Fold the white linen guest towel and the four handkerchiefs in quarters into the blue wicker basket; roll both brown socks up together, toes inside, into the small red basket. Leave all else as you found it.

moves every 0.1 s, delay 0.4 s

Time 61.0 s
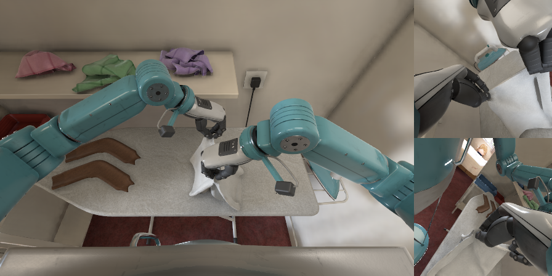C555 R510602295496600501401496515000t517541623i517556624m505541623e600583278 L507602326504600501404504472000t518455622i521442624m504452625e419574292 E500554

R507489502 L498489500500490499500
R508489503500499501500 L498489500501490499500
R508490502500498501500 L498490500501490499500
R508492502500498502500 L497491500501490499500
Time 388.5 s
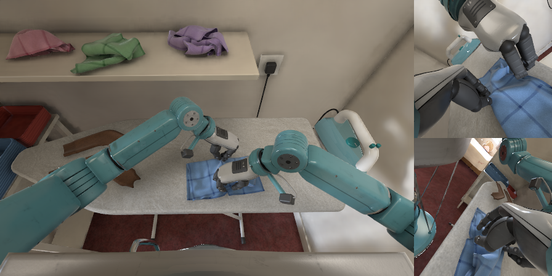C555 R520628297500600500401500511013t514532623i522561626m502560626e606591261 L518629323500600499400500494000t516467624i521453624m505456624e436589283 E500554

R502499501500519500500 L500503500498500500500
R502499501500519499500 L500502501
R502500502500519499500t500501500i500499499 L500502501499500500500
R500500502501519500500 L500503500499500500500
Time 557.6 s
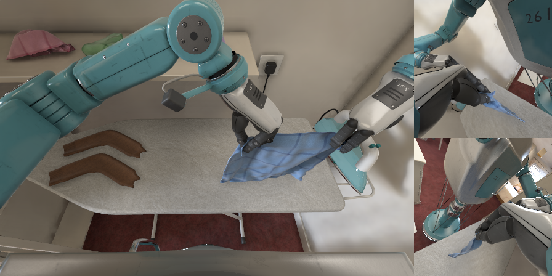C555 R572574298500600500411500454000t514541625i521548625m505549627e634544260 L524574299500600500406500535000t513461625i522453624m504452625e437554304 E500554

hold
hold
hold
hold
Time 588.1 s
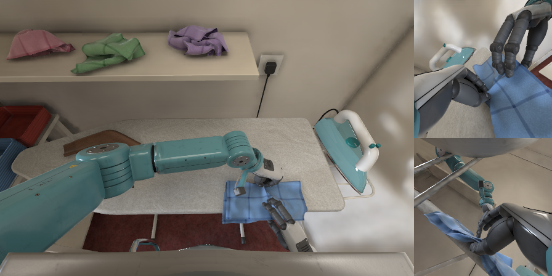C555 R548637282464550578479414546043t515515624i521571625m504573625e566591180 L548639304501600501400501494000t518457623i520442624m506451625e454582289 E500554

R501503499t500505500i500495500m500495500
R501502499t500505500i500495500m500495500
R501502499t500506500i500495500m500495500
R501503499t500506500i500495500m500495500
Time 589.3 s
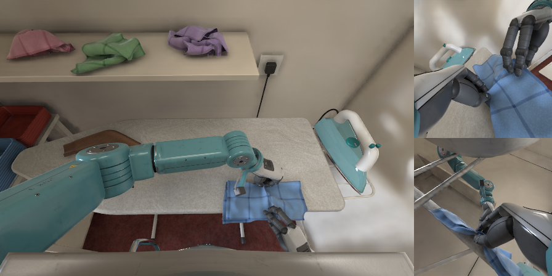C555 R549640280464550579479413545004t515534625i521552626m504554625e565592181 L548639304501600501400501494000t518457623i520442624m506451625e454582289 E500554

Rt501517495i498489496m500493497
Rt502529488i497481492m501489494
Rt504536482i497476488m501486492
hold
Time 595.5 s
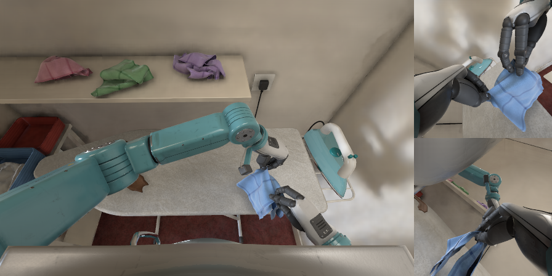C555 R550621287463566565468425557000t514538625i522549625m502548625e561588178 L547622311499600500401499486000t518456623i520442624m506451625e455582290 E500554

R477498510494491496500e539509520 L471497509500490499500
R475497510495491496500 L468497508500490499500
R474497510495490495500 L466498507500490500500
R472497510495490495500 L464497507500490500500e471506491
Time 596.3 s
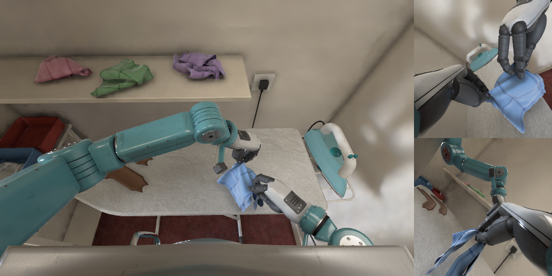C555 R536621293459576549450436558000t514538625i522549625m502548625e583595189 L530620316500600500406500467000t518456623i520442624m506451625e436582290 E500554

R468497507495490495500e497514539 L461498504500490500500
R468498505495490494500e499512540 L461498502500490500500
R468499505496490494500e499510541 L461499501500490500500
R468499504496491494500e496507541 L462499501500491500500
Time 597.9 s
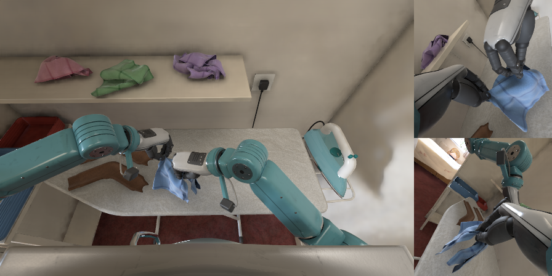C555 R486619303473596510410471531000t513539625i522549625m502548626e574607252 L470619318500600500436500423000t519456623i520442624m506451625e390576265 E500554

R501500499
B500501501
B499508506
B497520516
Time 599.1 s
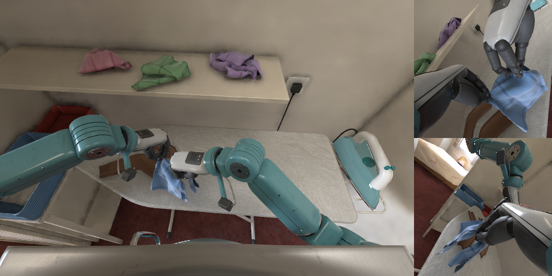C555 R485619303472596510409471530000t513539625i522549625m502548626e573607252 L469619318500600500436500423000t519456623i520442624m506451625e389576264 E500554

B494540532
B496528523
B498516513
B500506506
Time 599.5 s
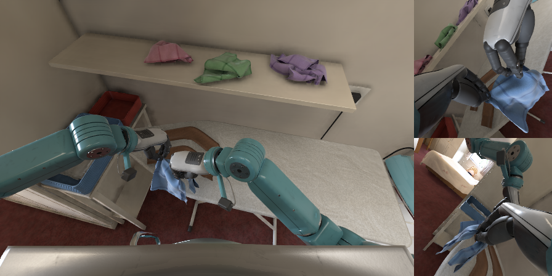C555 R485619303473596510409471530000t513539625i522549625m502548626e570607253 L469619318500600500436500423000t519456623i520442624m506451625e386576262 E500554

B505506508
B512515517
B519526527
B525536537
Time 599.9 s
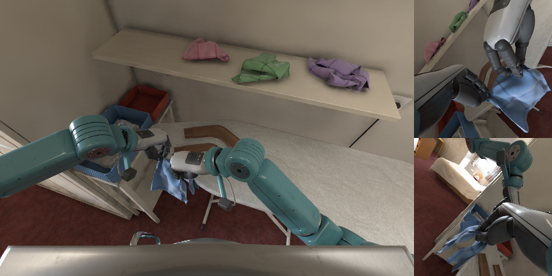C555 R486619303473596510409471530000t513539625i522549625m502548626e574607253 L469619318501600500436501423000t519456623i520442624m506451624e390576265 E500554

B529543544
B532548549
B534550553
B535552555
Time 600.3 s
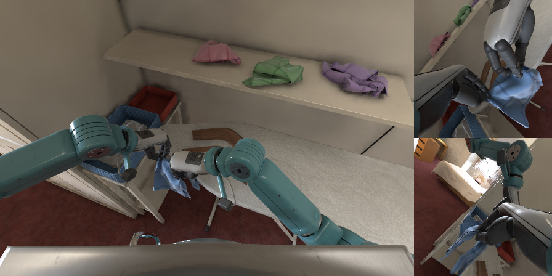C555 R485619303472596510409470530000t513539625i522549625m502548626e572607253 L469619318500600500436500423000t519456623i520442624m506452624e388576265 E500554

B534551554
B532549551
B530544547
B526538540
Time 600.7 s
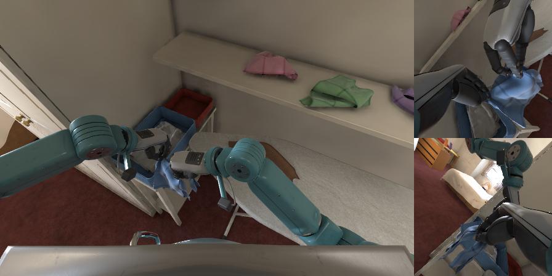C555 R485619303473596510409471530000t513539625i522549625m502548626e573607253 L469619318500600500436500423000t519456623i520442624m506452624e389576265 E500554

B521530532
B515521523
B509512513
hold
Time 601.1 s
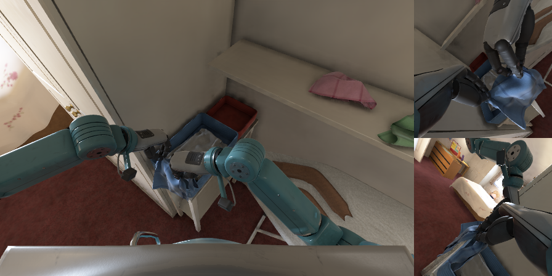C555 R485619303473596510409471530000t513539625i522549625m502548626e571607255 L469619318500600500436500423000t519456623i520442624m506452624e387576264 E500554

hold
R501500499 L501499499 B500500500
R500500500 L500500500
hold
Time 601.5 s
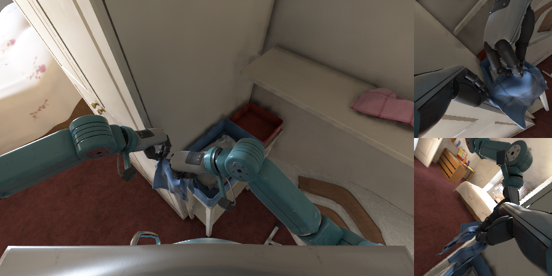C555 R485619303473596510409471530000t513539625i522549625m502548626e574607252 L469619318501600500436500423000t519455623i520442624m505452624e390576264 E500554

hold
hold
hold
hold
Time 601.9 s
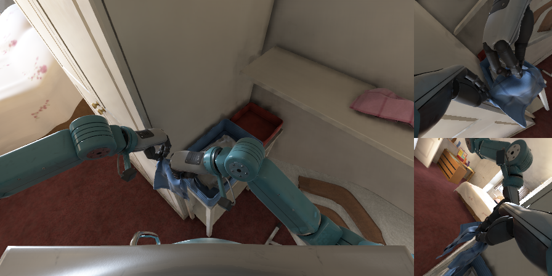C555 R485619303473596510409471530000t513539625i522549625m502548626e573607253 L469619318500600500436500423000t519455623i520442624m505452624e389576265 E500554

hold
hold
hold
hold
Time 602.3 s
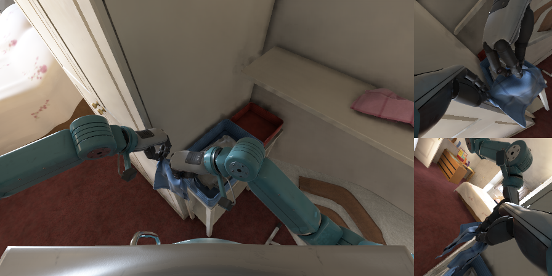C555 R485619303473596510409471530000t513539625i522549625m502548626e573607253 L469619318500600500436500423000t519455623i520442624m505452624e389576265 E500554

hold
hold
hold
hold
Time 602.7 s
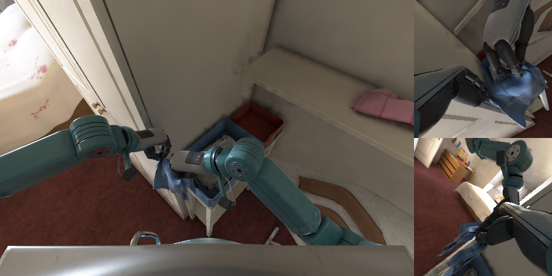C555 R485619303473596510409471530000t513539625i522549625m502548626e573607253 L469619318500600500436500423000t519455623i520442624m505452624e389576265 E500554

hold
hold
hold
hold
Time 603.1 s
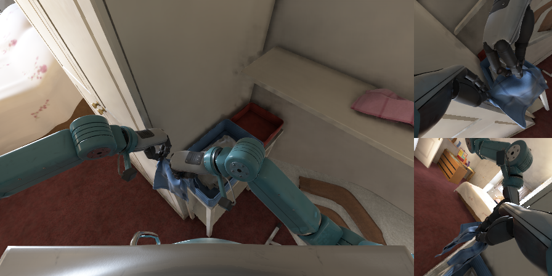C555 R485619303473596510409471530000t513539625i522549625m502548626e573607253 L469619318500600500436500423000t519455623i520442624m505452624e389576265 E500554

hold
R499498498500500499500 L499498499
R498497497499500498500e501498508 L498496497500499500500
R496494495499499497500e501496513 L497494495500497500500
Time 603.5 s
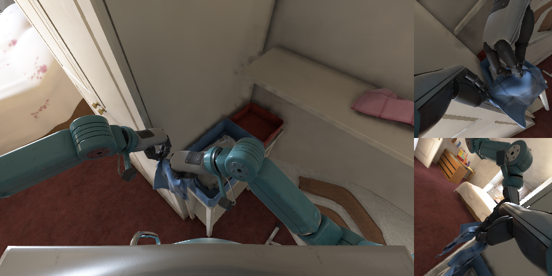C555 R485619303473596510409471530000t513539625i522549625m502548626e573607253 L469619318500600500436500423000t519455623i520442624m505452624e389576265 E500554

R496493494498499496500e499495514 L496493494500496500500
R495491492498499495500e498494517 L495491493500495500500
R494490491498499495500e497492520 L494490492500495500500
R494491492498498495500e494494517 L495490492500496500500
R495492493498498496500e491496511 L495492493500496501500
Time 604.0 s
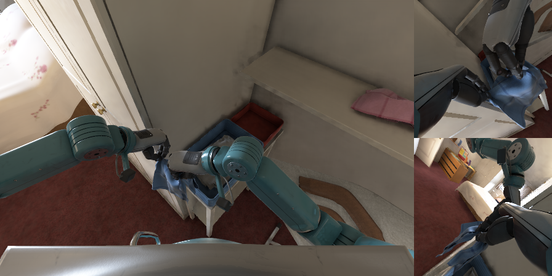C555 R484618302475596509408474530000t513539625i522549625m502548626e573606256 L468618317500600500438500422000t519455623i520442624m505452624e389576264 E500554

R496494494498499497500e492498507 L496494495500497501500
R497495495499500497500 L498495497500498500500
hold
L499499500
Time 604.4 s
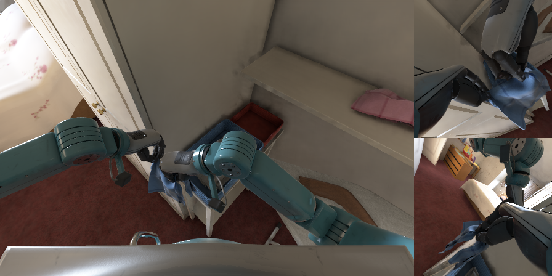C555 R482614299481598507407480529000t513539625i522549625m502548626e572604263 L467614314500600500443500418000t519455623i520442624m505452624e387574262 E500554

hold
hold
hold
R501502500 L499501501
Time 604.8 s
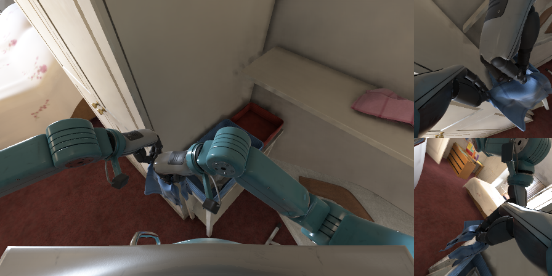C555 R481612296486599505405485528000t513539625i522549625m502548626e569603265 L465612312500600500446500416000t519455623i520442624m505452624e386573262 E500554

R501507500e501506500 L499507501e500506500
R501516500e500516500 L500515500e500515501
R500523500499500500500e500522500 L500522501e500522501
R500526500e501523499 L499525501e500523501
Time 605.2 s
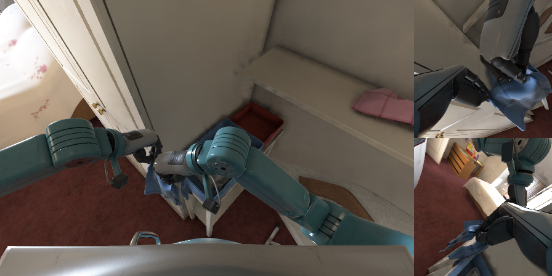C555 R481612296486599505405485528000t513539625i522549625m502548626e569603265 L465612312500600500446500416000t519455623i520442624m505452624e386573262 E500554

R501525500e501523499 L499525501e500522500
R501521499e500522501 L500521500e500521502
R501514499e498519503 L500513500e499518504
hold
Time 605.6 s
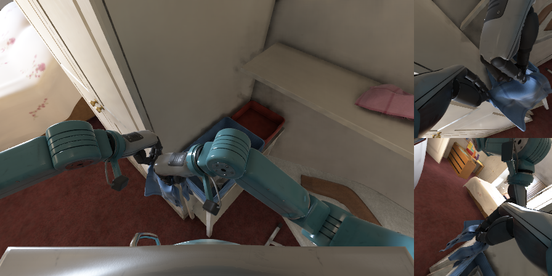C555 R481612296486599505405485528000t513539625i522549625m502548626e569604265 L465612311500600500446500416000t519455623i520442624m505452624e386575261 E500554

hold
hold
hold
hold
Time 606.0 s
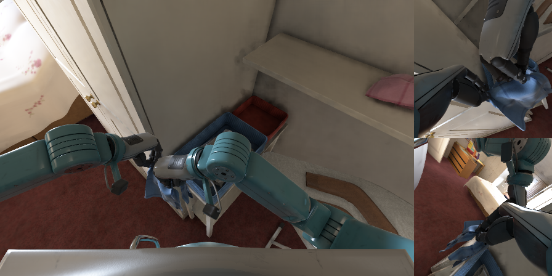C555 R481612294485599504405485528000t513539625i522549625m502548626e569604263 L465612309500600500446500416000t519455623i520442624m505452624e385574260 E500554

hold
hold
R502503501 L501503502
R503507503 L502506504
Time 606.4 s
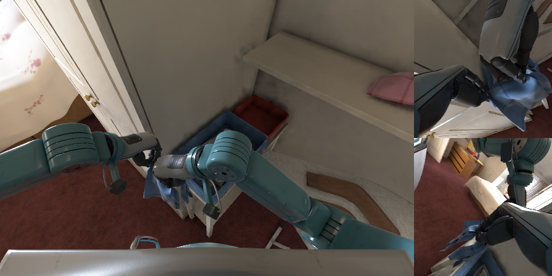C555 R481612294485599504405485529000t513539625i522549625m502548626e569603264 L465612309500600500446500416000t519455623i520442624m505452624e385574260 E500554

R505511505501499499500 L504509506
R507513506 L505512507501500499500
R508516508501500499500 L507515509
R509517509 L508517511501500499500
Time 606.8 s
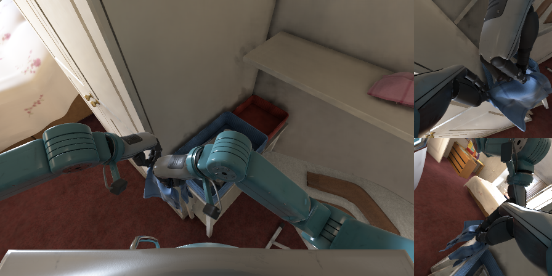C555 R481612294485599504405485528000t513539625i522549625m502548626e569603263 L466612309500600500446500416000t519455623i520442624m505452624e386574260 E500554

R511518510500500499500 L509517511
R511517510500500498500 L509516511501499499500
R511517511501500498500 L510515512502499499500
R511515511 L510514513502500499500
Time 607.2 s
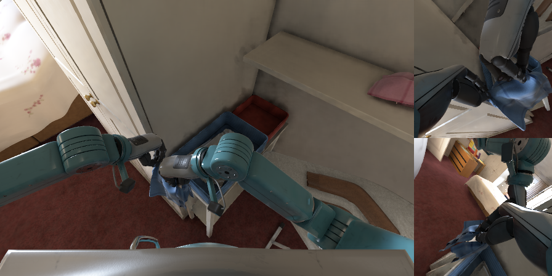C555 R483617297486599506405485528000t513539625i522549625m502548626e572604263 L468617312501600501446501416000t519455623i520442624m505452624e388577261 E500554

R513515511501500499500 L510514513
R513514511 L511513513501500499500
R513514511501500499500 L511512513
R513513512501500498500 L511511513502500499500
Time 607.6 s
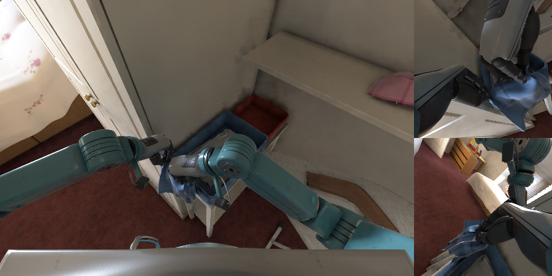C555 R488624302488599507405487527000t513539625i522549625m502548626e576603262 L472624317502600502447503415000t519455623i520442624m505452624e393582262 E500554

R513512512 L512510514502500499500
R514512512501500499500 L512511514502500499500
R515511514501500498500 L513510515502500499500
R515511514501500498500 L513509514502500499500
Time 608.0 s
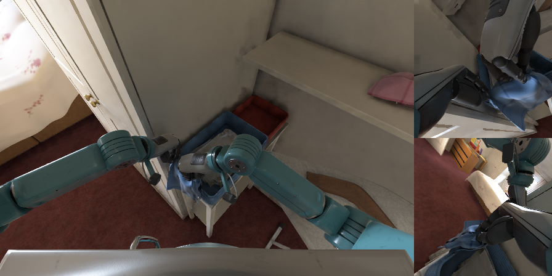C555 R493630306489599508405487527000t513539625i522549625m502548626e580602262 L477630322503600503446504416000t519455623i520442624m505452624e398586264 E500554

R514509513 L512507514
R513507511501501499500 L510506512501500499500
R510506508 L508505510
R507505505 L506503507501500499500
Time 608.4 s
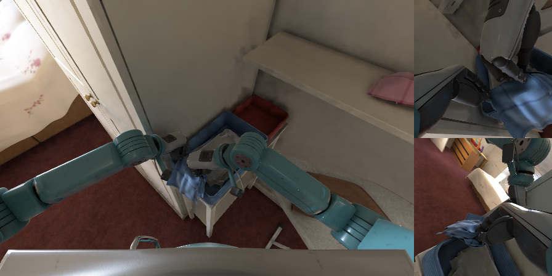C555 R498634312491599510404489527000t513539625i522549625m502548626e584601263 L482634328505600505446507416000t519455623i520442624m505452624e404589267 E500554

R504503503500500499500
L500500502
hold
hold
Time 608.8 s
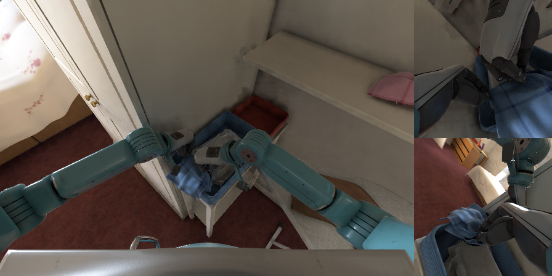C555 R503637317492599511404489527000t513539625i522549625m502548626e586600264 L487637332506600506446508416000t519455623i520442624m505452624e410591269 E500554

hold
hold
hold
hold
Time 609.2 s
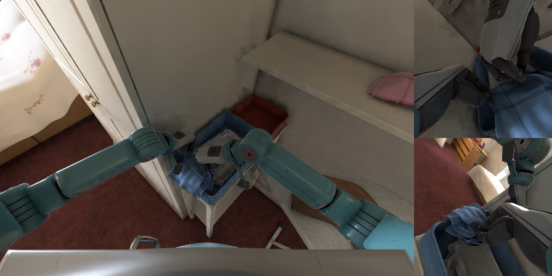C555 R504638318493599511404490527000t513539625i522549625m502548626e586600264 L488638333507600507446509416000t519455623i520442624m505452624e410591270 E500554

R503502501 L502501503
R506503504 L504502505501499499500
R509505507501500499500 L506504508
R510507509 L508506510501500499500
R512508510501500499500 L510506512
R514508512 L512506513502500499500
R515508513501501498500 L512507514
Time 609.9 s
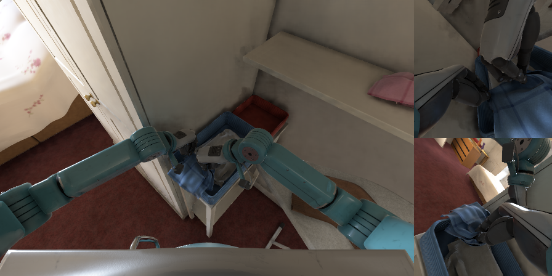C555 R504638318493599511404490527000t513539625i522549625m502548626e587599264 L489638334507600507446510416000t519455623i520442624m505452624e411591270 E500554

R515508513501501498500 L512506514502500499500
R514507513501500499500 L513506514502500499500
R514507513501500499500 L513505515502500499500
R515506513502500498500 L513505515502500499500
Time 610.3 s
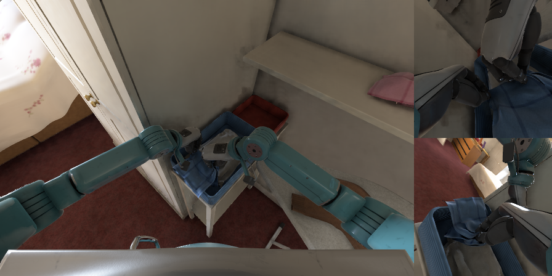C555 R509641323494599513404491526000t513539625i522549625m502548626e589598265 L493641338509599508447512416000t519455623i520442624m505452624e417593272 E500554

R516505513 L513504514502500498500
R515505513501500498500 L513503514
R515505514501501498500 L513503514502500499500
R515505514502501498500 L513504515502500499500
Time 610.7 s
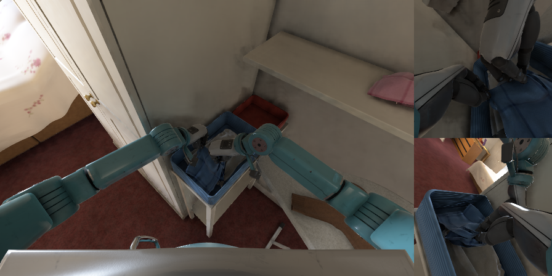C555 R514643329495599515404492527000t513539625i522549625m502549626e590597267 L499643344510599511447514416000t519455623i520442624m505452624e423593275 E500554

R515504513 L513503515502500498500
R516504513501500498500t506534484 L513502514
R516504514501500498500 L513503514502500499500
R515505514502500498500 L513504515502500499500
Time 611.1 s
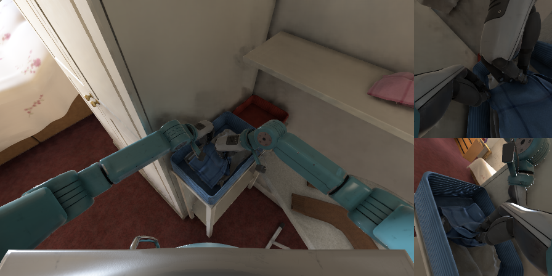C555 R520645335498599517404493527000t513539625i522549625m502549626e592595269 L505645350512598513447517417000t519455623i520442624m505452624e430593278 E500554

R515506513 L513504515502499498500
R516506513501500498500 L513504514502499498500
R516506514502501498500 L512504514502500498500
R515506513502501498500 L512505514502500499500
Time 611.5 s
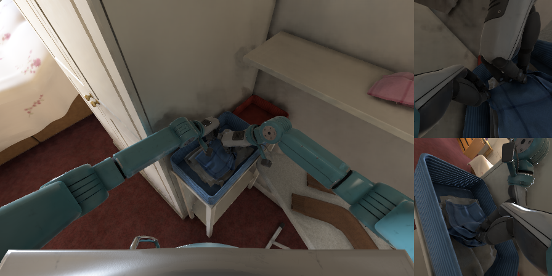C555 R526646341500598519404495526000t513539625i522549625m502549626e592593271 L511647356514598515448520417000t519455623i520442624m505452624e438592281 E500554

R514506513502500498500 L512506514502500499500e522487511
R514506512502500498500 L512505513502500498500e520484512
R512506510501500498500 L510504511502500498500e521485510
R509505507 L507503508e519487506
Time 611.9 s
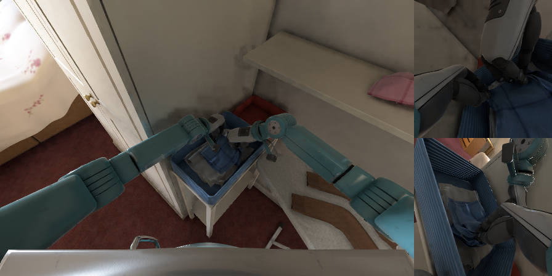C555 R532649347502598521404496526000t513539625i522549625m502549626e592592273 L517648362517597517449523417000t519455623i520442624m505452624e447589284 E500554

R506503505501500499500 L504501506e515490504
R504502503 L502501504501500500500e508495502
Le503498501
hold
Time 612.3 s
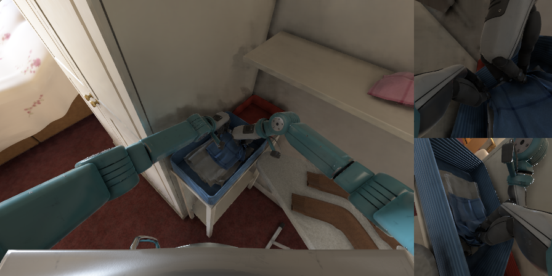C555 R537650351504597523404498526000t513539625i522549625m502549626e592590275 L521651367519596519449526418000t519455623i520442624m505452624e456583288 E500554

hold
hold
hold
hold
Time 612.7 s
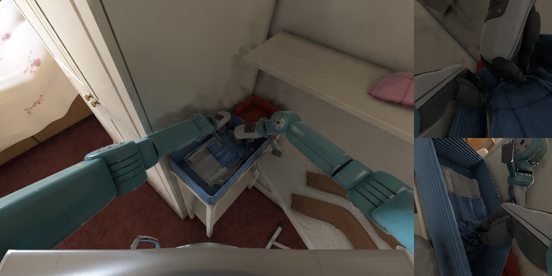C555 R539651353505597524403498526000t513539625i522549625m502549626e591590276 L523651369519596520449527418000t519455623i520442624m505452624e460581289 E500554

R502500500 L499499501
Re502504499 Le494505501
Re504507499 L499499501e489511502
Re506510500 Le485516502
Re508512501 Le483518503
Re508514501 Le483520504
Re508515502 Le484519505
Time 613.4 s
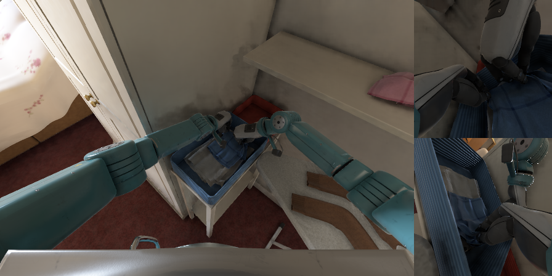C555 R539651353505597524403498526000t513539625i522549625m502549626e591590276 L523651369519596520449527418000t519455623i520442624m505452624e459581290 E500554

Re508515502 Le486518505
Re507513502 Le488516505
Re506511502 L499500501e491513504
R502501500 Le494509503
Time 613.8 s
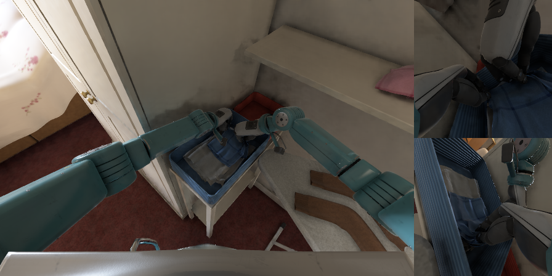C555 R539645352505597524403498526000t513539625i522549625m502549626e594589275 L523645367519596520449527418000t519455623i520442624m505452624e453582289 E500554

hold
hold
hold
hold
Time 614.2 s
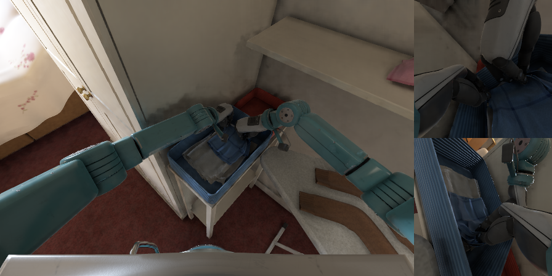C555 R539637350505597524403498526000t513539625i522549625m502549626e597588274 L523638366519596520449527418000t519455623i520442624m505452624e448582289 E500554

hold
hold
hold
R501501500500502500500
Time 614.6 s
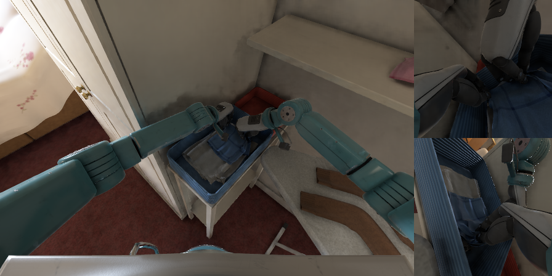C555 R539636350505597524403498526000t513539625i522549625m502549626e597588274 L523636365519596520449527418000t519455623i520442624m505452624e448582290 E500554

R501501500499505501500
R502501500499507501500
R502501500499508502500 L500500500501501500500
R502501500499510503500 L500500500501501499500
R502502500499512503500 L499501501
R503502501499513503500 L499501501501500500500
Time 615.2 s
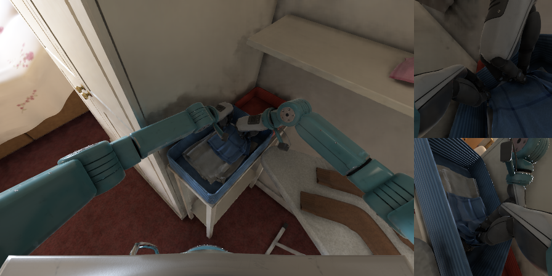C555 R539636350505597523405497530000t513539625i522549625m502549626e597588273 L523636365519596520449527418000t519455623i520442624m505452624e448582290 E500554

R503502501498512503500 L499500501501501500500
R503502501498512503500 L500500502
R503501501499513503500 L499501502501500500500
R503502501499513503500 L499501502501500500500
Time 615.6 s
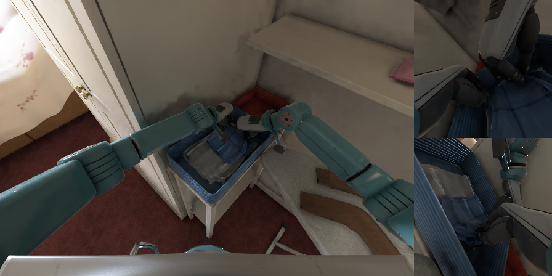C555 R539636350504598522409494542000t513539625i522549625m502549626e597590271 L524637365521596520449528419000t519455623i520442624m505452624e447583289 E500554

R503502501498513503500 L499501502501501499500
R504503501498513503500
R504503501499512503500 L498501502501500500500
R504502501499512503500 L499501502501500500500
